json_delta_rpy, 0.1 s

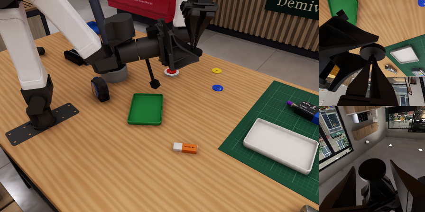R 291 77 171, 55 83 13, -83 56 -4, 75. L 292 83 199, 31 -37 -87, 68 73 -7, 6. Camera 663 -411 482, -55 54 -64, 70 71 0

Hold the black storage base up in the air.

{"left": {"grip": 0.00}}
